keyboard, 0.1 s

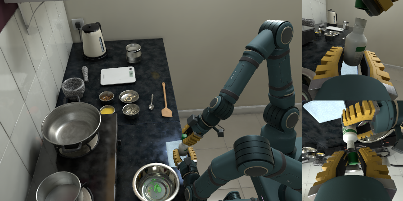R 128 843 707, -57 82 0, 1 0 -100, 22. L 118 938 706, -17 0 99, 99 0 17, 35. Camera 1073, -1 67 74, 100 2 0

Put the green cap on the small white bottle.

R> f2 w1 x6 L> x32
